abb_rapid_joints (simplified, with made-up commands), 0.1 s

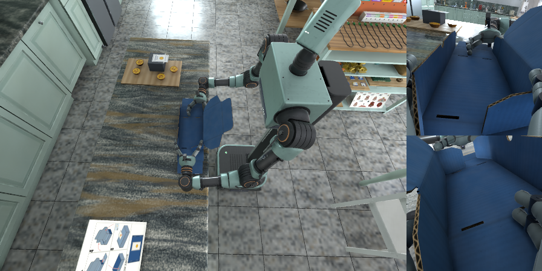R joints -2 16 82 97 -81 4, 433 -120 913, 17 97 -18, 96 -20 -20, 93, tips 0 -55 145, 12 55 147, -12 54 147. L joints 12 13 70 99 -93 -3, 474 109 961, 1 -100 -7, -100 -2 8, 126, tips 0 75 145, 12 -74 147, -12 -76 146. Torso joints 793. Base. Camera 411 539 1910, -2 -45 -89, -100 -2 3
T_ROB_R: MoveAbsJ [-1.7,16.1,82.1,97.1,-81.1,4.1], v10, fine, tool0;
T_ROB_R: g_MoveTo 92.7;
T_ROB_R: Set_thumb [0.0,-55.5,145.4];
T_ROB_R: Set_index [11.5,54.6,147.0];
T_ROB_R: Set_middle [-11.5,54.2,146.8];
T_ROB_L: MoveAbsJ [12.3,13.3,70.0,98.7,-93.4,-2.6], v10, fine, tool0;
T_ROB_L: g_MoveTo 126.1;
T_ROB_L: Set_thumb [0.0,75.5,145.5];
T_ROB_L: Set_index [11.5,-74.1,146.6];
T_ROB_L: Set_middle [-11.5,-75.6,145.8];
Set_torso [793.2];
Set_base [0.0,0.0,0.0];

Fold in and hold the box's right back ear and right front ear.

T_ROB_R: MoveAbsJ [-1.0,15.5,80.0,95.6,-81.3,5.5], v100, fine, tool0;
T_ROB_R: g_MoveTo 97.9;
T_ROB_R: Set_thumb [0.0,-50.3,146.5];
T_ROB_R: Set_index [11.5,54.9,147.0];
T_ROB_R: Set_middle [-11.5,75.0,142.7];
T_ROB_L: MoveAbsJ [12.6,13.0,68.7,98.3,-93.5,-3.4], v60, fine, tool0;
T_ROB_L: Set_thumb [0.0,74.7,145.8];
T_ROB_L: Set_index [11.5,-73.9,147.1];
T_ROB_L: Set_middle [-11.5,-71.0,147.5];
Set_torso [792.4];
Set_base [0.0,-0.1,0.0];
